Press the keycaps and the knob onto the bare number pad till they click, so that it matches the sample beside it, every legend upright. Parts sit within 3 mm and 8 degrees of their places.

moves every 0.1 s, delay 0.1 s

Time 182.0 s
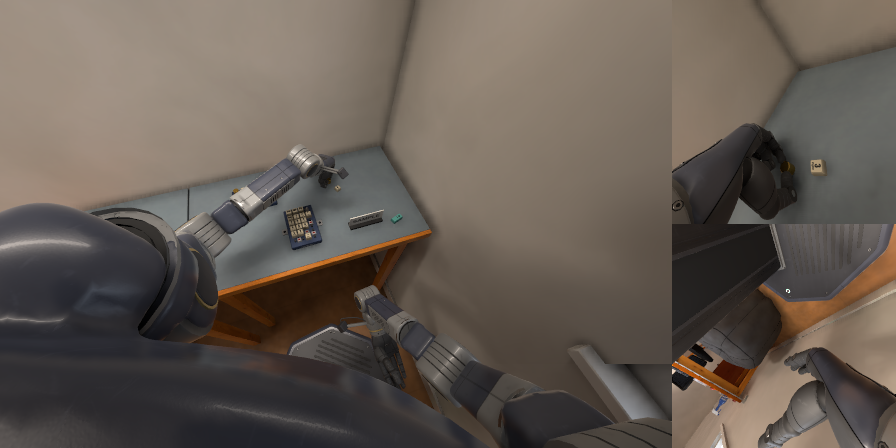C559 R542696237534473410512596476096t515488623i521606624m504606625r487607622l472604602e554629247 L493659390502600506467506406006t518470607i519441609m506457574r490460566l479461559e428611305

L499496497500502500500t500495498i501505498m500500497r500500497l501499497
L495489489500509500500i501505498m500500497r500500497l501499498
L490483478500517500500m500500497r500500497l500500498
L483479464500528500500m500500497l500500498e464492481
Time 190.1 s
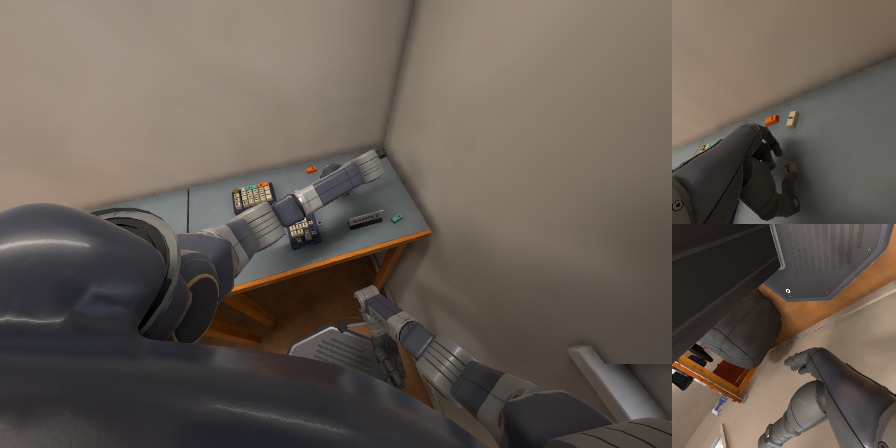C559 R542696237534473410512596476096t515488623i521606624m504606625r487607622l472604602e554629247 L501657380495600504570506429020t517478606i517429608m507457574r490460566l479461560e458611313

L499500499t500499500i500501500
L499503499500502500500t500495500i500505500
L500506500500503500500
L500505499i501505500
L500503499i501505500
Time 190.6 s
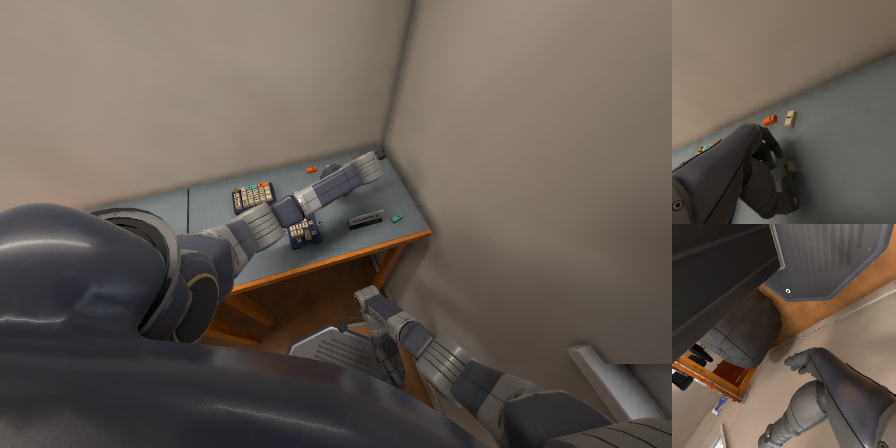C559 R542696237534473410512596476096t515488623i521606624m504606625r487607622l472604602e554629247 L500659380495600504568506427014t517474606i517433608m507457574r490460566l479461560e457612312

Lt501499500i501505500
Lt500498500i500505500
Lt500497500i500505500
Lt500496500i500505500
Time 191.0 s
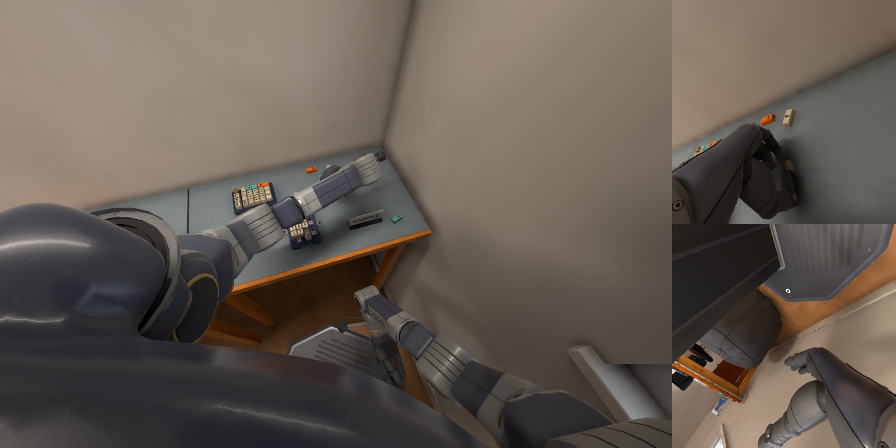C559 R542696237534473410512596476096t515488623i521606624m504606625r487607622l472604602e554629247 L500660380496600504568506427010t517472606i518438608m507457574r490460566l479461560e457612312

Lt500496500i500505500
Lt500496500i500505500
Lt500499499i500502498
Lt501498498i501503497m500500497r500500497l501500498
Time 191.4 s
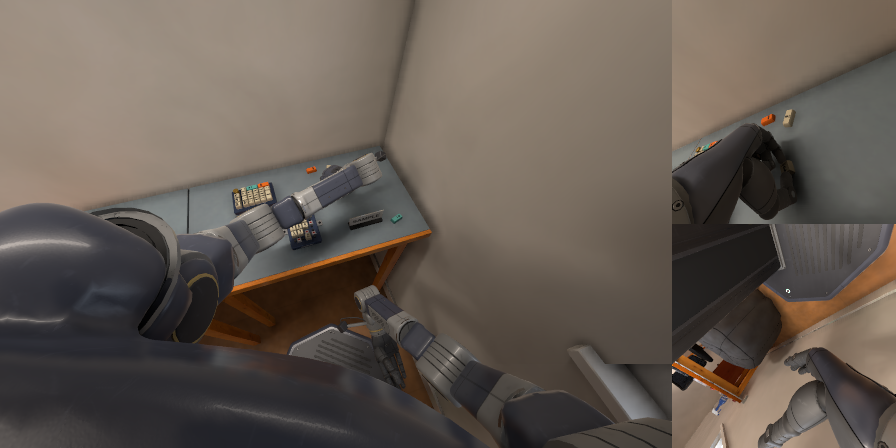C559 R542696237534473410512596476096t515488623i521606624m504606625r487607622l472604602e554629247 L500659380496600504568506427005t517469607i518442609m507457574r490460566l479461560e457612312

L500499499l501500497
L500497499501501500500m500500497r500500497
L499495497501504500500m500500497r500500497l500500497
L497495495500508500500
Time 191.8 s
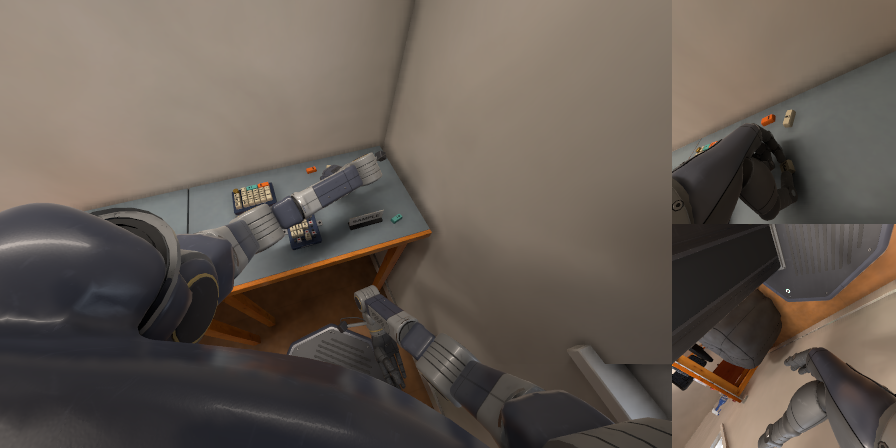C559 R542696237534473410512596476096t515488623i521606624m504606625r487607622l472604602e554629247 L501659380496600505567506426005t518469607i518441608m507457571r490460563l479461557e456612311

L495494493500516500500m500500497r500500497l500499498
L494493490500524500500
L493493486500533500500e461513477
L492492483500541500500t499498499m500499498r500499499l500499499e456512471
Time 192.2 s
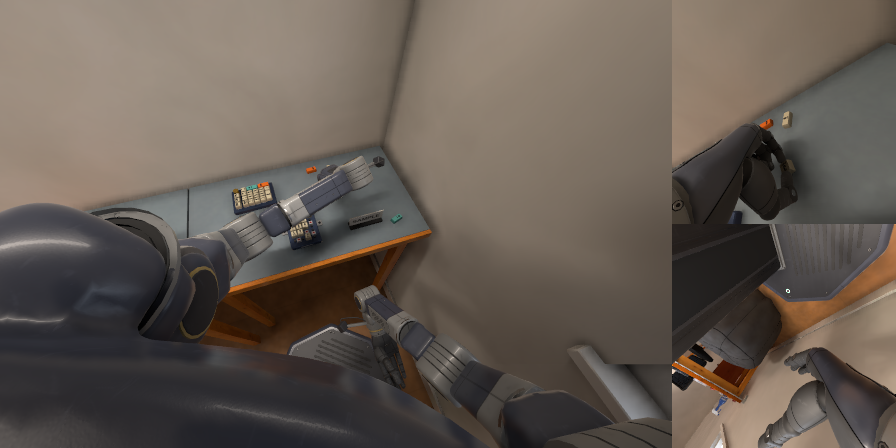C559 R542696237534473410512596476096t515488623i521606624m504606625r487607622l472604602e554629247 L499656377497600505543506410005t518469607i518441608m507457568r490460560l479460554e444617304

L490492481500547500500e454510465
L490492480500551500500e455503467
L489492478500552500500e454492476
L488492477500551500500
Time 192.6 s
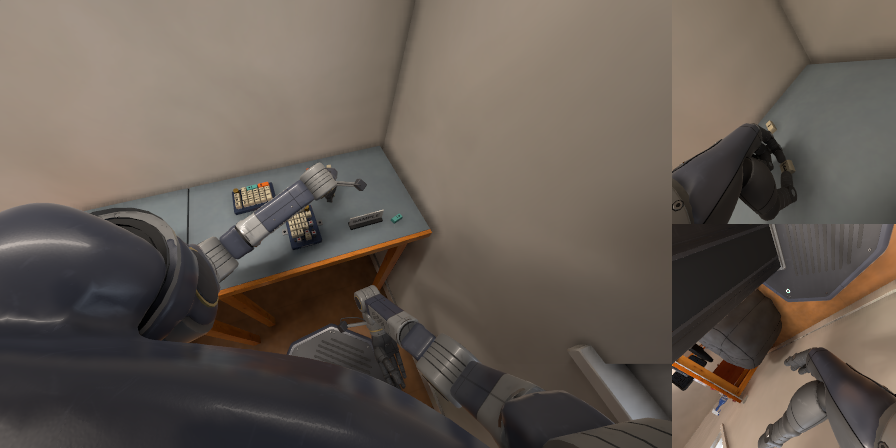C559 R543696237534473410512596476096t515488623i521606624m504606625r487607622l472604602e554629247 L495653369501600506473506404006t518469607i518441608m507456566r490459559l478459554e424618291

L488492477499549500500
L488493477499549500500
L488494477499548500500
L488493477499548500500
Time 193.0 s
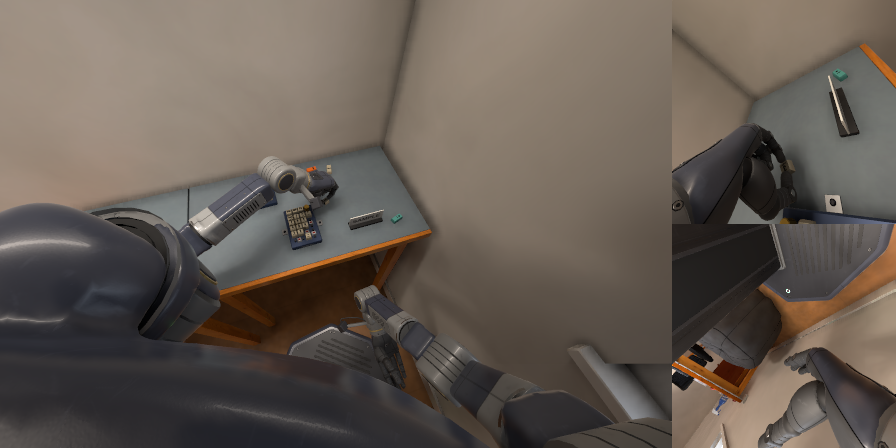C559 R543696237534473410512596476096t515488623i521606624m504606625r487607622l472604602e554629247 L491650360504600504421506439006t518469607i518441608m507456566r490459559l478459554e411609291

L488493476499550500500
L489494475499552500500
L490495475499553500500
L490496476499554500500
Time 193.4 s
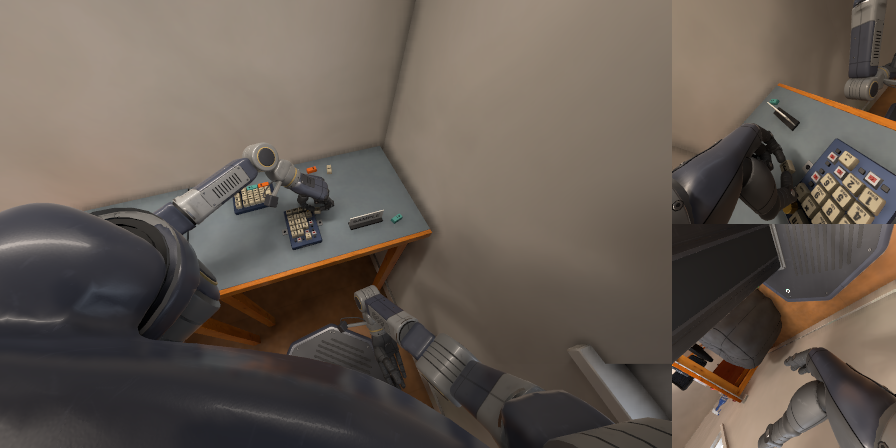C559 R543696237534473410512596476096t515488623i521606624m504606625r487607622l472604602e554629247 L486648348506600500402506518006t518469607i518441608m507456566r490459559l478459554e408598300

L490497478499552501500e517482534
L491498479499548501500e518482531
L492500482499542501500e517486525
L493502485499534501500e515490519
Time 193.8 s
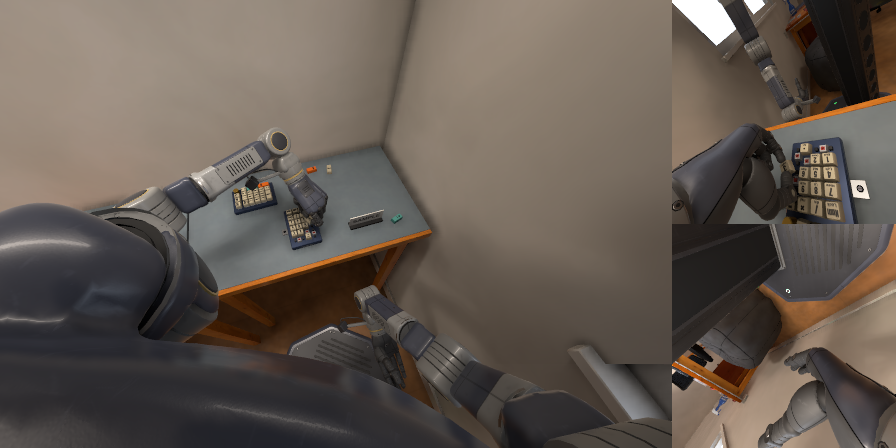C559 R543696237534473410512596476096t515488623i521606624m504606625r487607622l472604602e554629247 L481648338504600496440506580006t518469607i518441608m507456566r490459559l478459554e414592312

L495505489499524501500
L497506493500515501500
L498506495500508500500
L499503497500503500500
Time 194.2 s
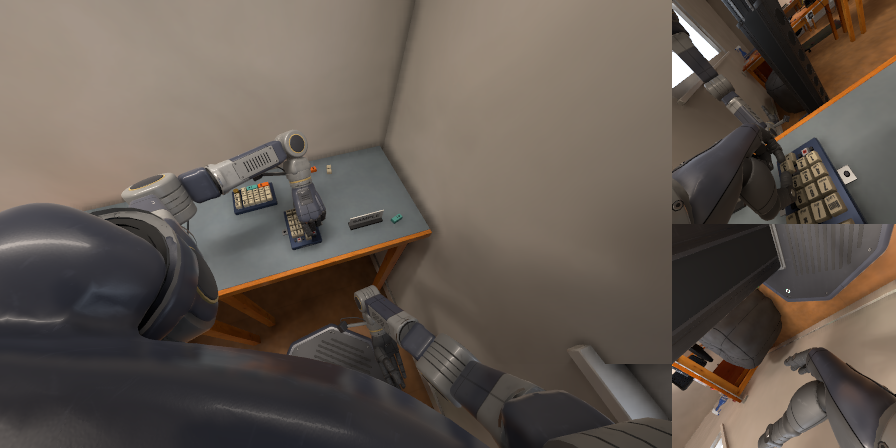C559 R542696237534473410512596476096t515488623i521606624m504606625r487607622l472604602e554629247 L479650334502600494468506595006t518469607i518441608m507456566r490459559l478459554e417591315

hold
hold
L502499500500497500500
L502500500500495500500
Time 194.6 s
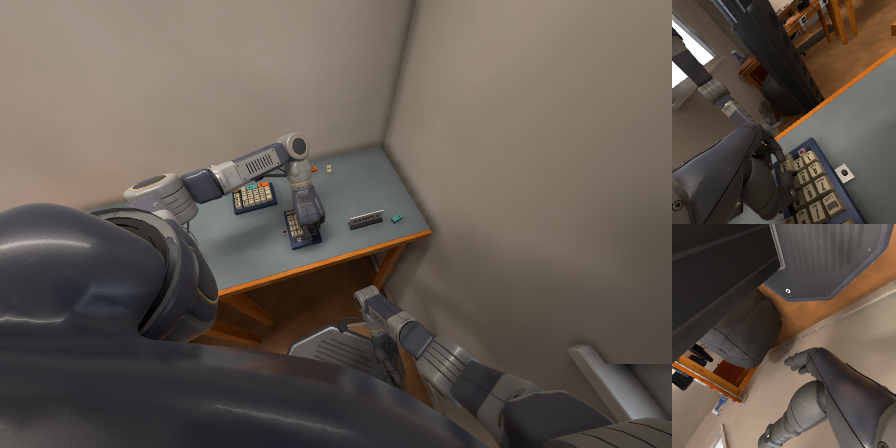C559 R543696237534473410512596476096t515488623i521606624m504606625r487607622l472604602e554629247 L479651334502600494469506595006t518469607i518441608m507456566r490459559l478459554e417591315

L501502500
L500503499
L501504499
L501503499
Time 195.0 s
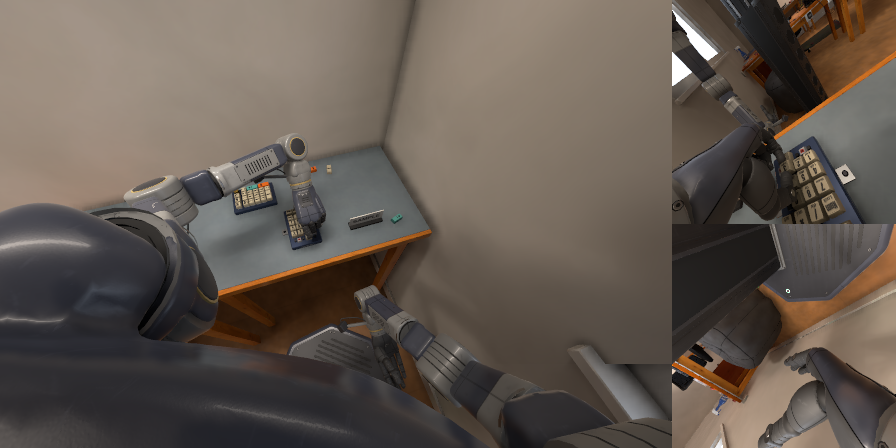C559 R543696237534473410512596476096t515488623i521606624m504606625r487607622l472604602e554629247 L479652334502600494465506594006t518469607i518441608m507456566r490459559l478459554e417592314

hold
hold
Li500503499
Lt500500499i500501500
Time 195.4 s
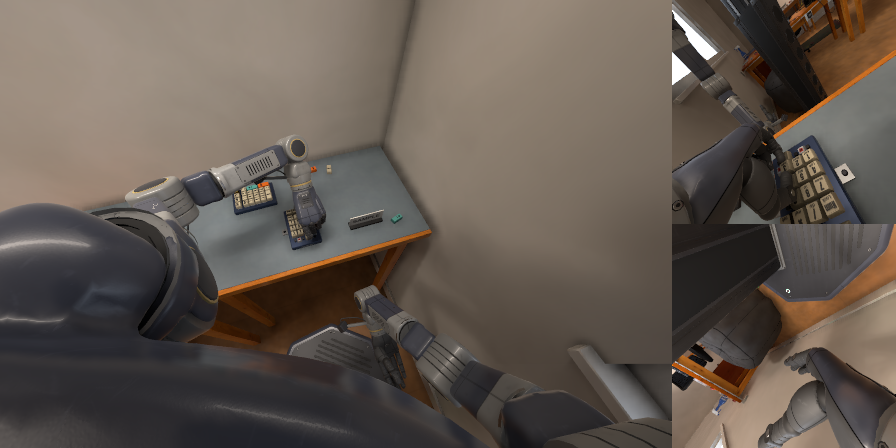C559 R543696237534473410512596476096t515488623i521606624m504606625r487607622l472604602e554629247 L479652335502600494465506594005t518469607i518441608m507456566r490459559l478459554e417593314

Lt500501500i500499500
Lt500503500i500498500
hold
hold
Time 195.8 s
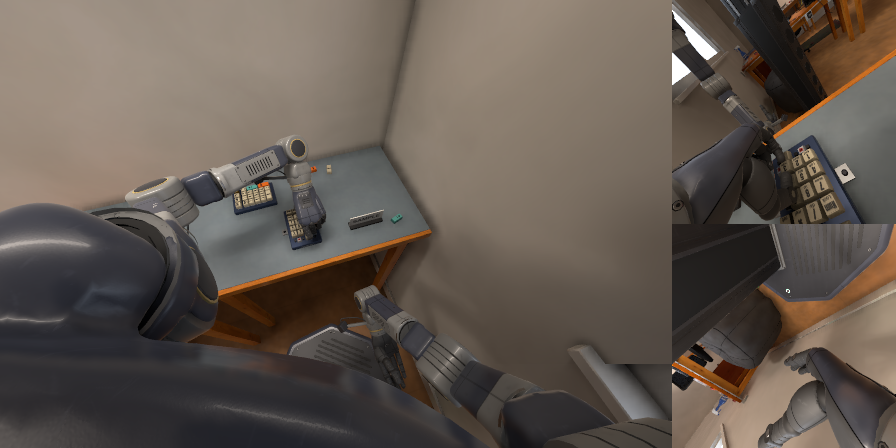C559 R543696237534473410512596476096t515488623i521606624m504606625r487607622l472604602e554629247 L479653335502600494465506594008t518471607i518439608m507456566r490459559l478459554e417593314

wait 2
L500498499
L500495499503500501500
L501493498506500502500t500499500i500498499m500500502r500500502l500500501
L501495498505499502500t500498500m500501505r500501503l500500502
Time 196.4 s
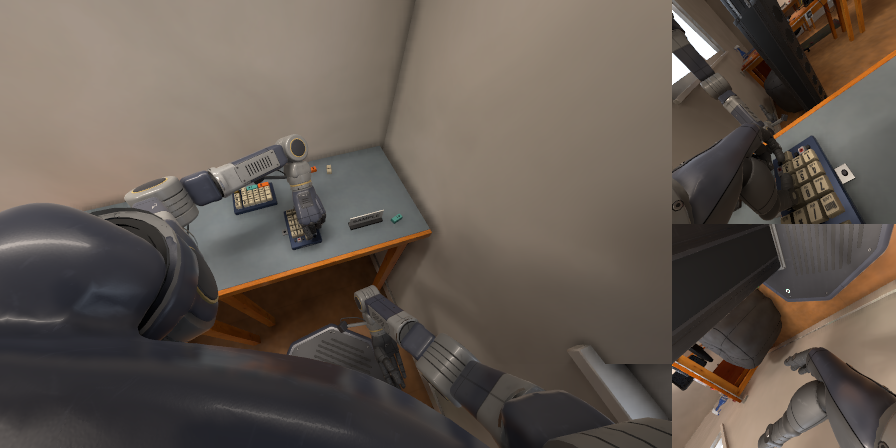C559 R543696237534473410512596476096t515488623i521606624m504606625r487607622l472604602e554629247 L479651335502600497465503594009t518471607i518439608m507456566r490459559l478459554e416592314

Lm500500506r500502503
Lm500500505r500501503
Lm500500504l500500502
L500500499t500496500i500504501r500499503l501502504
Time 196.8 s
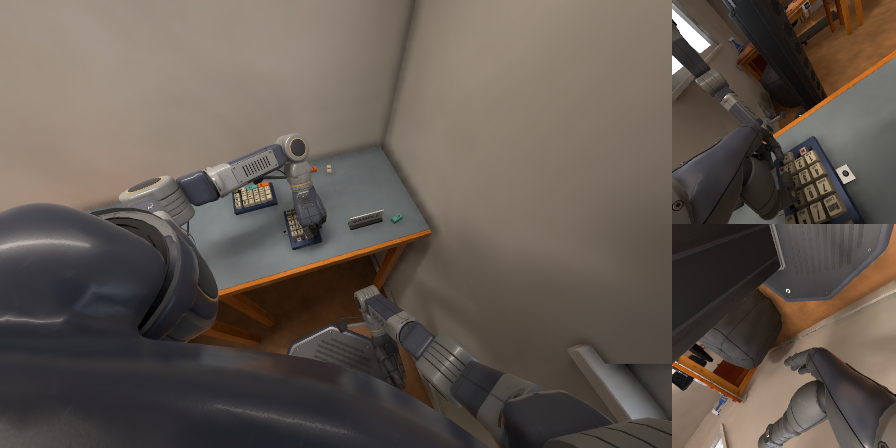C559 R543696237534473410512596476096t515488623i521606624m504606625r487607622l472604602e554629247 L479651335500600500464500593008t518470607i518437607m507456572r490461563l478459556e416592314

Lt500495500
L499500499i500505500
Li501505500r500500501l500500501
L500501499i501505500
